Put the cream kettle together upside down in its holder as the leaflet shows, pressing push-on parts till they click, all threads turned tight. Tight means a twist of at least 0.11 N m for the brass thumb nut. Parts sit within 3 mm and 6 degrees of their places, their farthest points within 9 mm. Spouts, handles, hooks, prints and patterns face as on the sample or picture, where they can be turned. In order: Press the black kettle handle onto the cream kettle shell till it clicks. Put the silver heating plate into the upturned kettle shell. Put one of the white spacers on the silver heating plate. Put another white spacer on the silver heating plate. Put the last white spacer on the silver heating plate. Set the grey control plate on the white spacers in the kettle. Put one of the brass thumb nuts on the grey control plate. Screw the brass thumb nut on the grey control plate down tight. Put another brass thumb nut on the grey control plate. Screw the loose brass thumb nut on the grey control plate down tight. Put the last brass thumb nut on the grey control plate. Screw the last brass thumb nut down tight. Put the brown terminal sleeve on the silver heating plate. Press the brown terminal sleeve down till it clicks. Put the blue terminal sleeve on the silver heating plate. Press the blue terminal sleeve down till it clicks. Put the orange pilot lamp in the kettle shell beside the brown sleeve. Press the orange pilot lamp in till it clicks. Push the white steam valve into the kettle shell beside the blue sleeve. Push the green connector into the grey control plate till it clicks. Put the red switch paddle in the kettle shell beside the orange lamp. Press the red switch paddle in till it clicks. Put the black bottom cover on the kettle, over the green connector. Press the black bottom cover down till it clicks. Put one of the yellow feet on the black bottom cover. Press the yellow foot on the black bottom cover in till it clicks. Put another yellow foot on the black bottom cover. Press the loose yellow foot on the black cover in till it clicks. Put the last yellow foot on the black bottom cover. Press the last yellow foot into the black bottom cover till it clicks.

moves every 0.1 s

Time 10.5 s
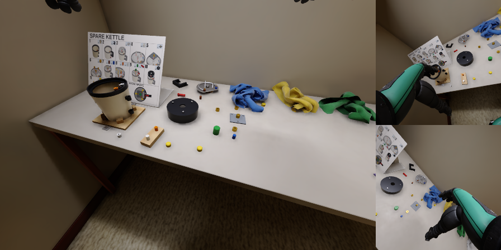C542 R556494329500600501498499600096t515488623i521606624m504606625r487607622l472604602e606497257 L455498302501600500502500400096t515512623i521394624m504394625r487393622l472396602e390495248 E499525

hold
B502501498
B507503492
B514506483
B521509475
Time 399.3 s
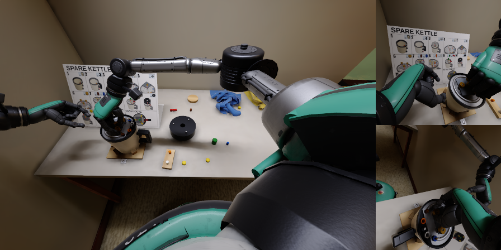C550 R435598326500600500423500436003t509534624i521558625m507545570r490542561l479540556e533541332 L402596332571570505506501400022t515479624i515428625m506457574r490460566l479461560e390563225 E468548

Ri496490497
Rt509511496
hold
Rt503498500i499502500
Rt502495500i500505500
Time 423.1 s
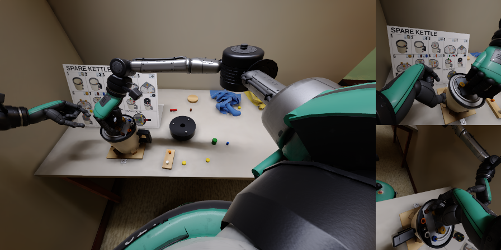C550 R434598326500600501423500436000t504537624i527554625m506544574r490541566l478540559e533541332 L402596332571570505506501400022t515479624i515428625m506457574r490460566l479461560e390563225 E468548

Rt509507499i495493498
Rt509506499l501500501
Rt509506498i496494497
Rt510507498i496494497r500500501
Rt511507498i496493497m500500501
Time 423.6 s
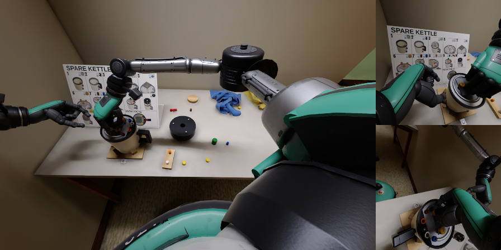C550 R434598326500600501423500436001t506535624i523556625m506545575r490541567l479540560e533541332 L402596332571570505506501400022t515479624i515428625m506457574r490460566l479461560e390563225 E468548

Ri495493497
Rt511509497i495492497
Rt511510497
hold
Rt505499500i499502500
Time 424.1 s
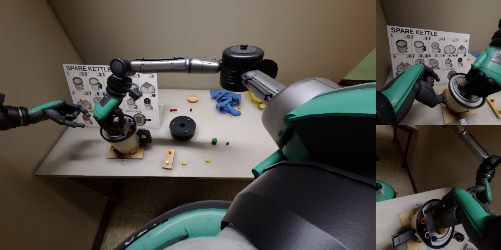C550 R434599326500600500423500436005t514532625i516559625m506545576r490541567l479540560e533541332 L402596332571570505506501400022t515479624i515428625m506457574r490460566l479461560e390563225 E468548

Rt503496500i499505500
Rt502495500i499505500
Rt497497500i502504500
Rt491500500i507501500
Rt487504500i512497500
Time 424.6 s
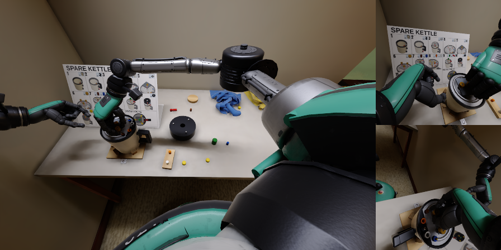C550 R435599326500600500423500436013t511527625i520564625m506545576r490541567l479540560e533542332 L402596332571570505506501400022t515479624i515428625m506457574r490460566l479461560e390563225 E468548

Rt488506500i511494500
Rt492509499i505493499
Rt499512498i498491498
Rt505515497i495489497
R498501500500499500500t507512498i495492498
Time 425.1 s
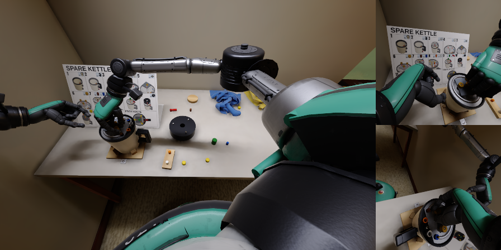C550 R435599326500600501423500436000t510534626i525552624m506545576r490541567l479540560e533541332 L402596332571570505506501400022t515479624i515428625m506457574r490460566l479461560e390563225 E468548

Rt505510498
Rt503508498
Rt503507497i497497498
Rt504507497
Rt505507497i496497498
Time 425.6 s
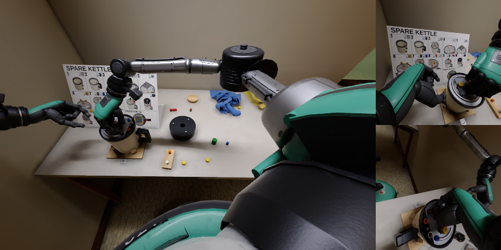C550 R435599326500600500424501435000t513536625i522552624m506545576r490541567l479540560e533542332 L402596332571570505506501400022t515479624i515428625m506457574r490460566l479461560e390563225 E468548

Rt505507497i496496498
Rt504507497i496496498
Rt503507497
R499500502t499493501i498508502
Rt499490502i498511503
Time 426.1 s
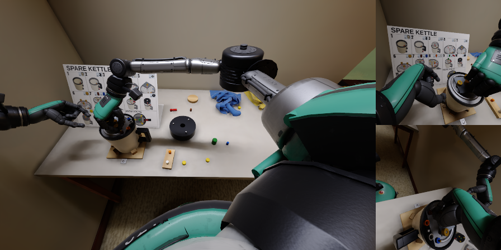C550 R435599326500600500424500435000t518537623i517554624m506545576r490541567l479540560e533542332 L402596332571570505506501400022t515479624i515428625m506457574r490460566l479461560e390563225 E468548

Rt499488501i498513502
Rt498493501i500508501
Rt493497500i505502500
Rt488502500i511498500
Rt486506500i512494500
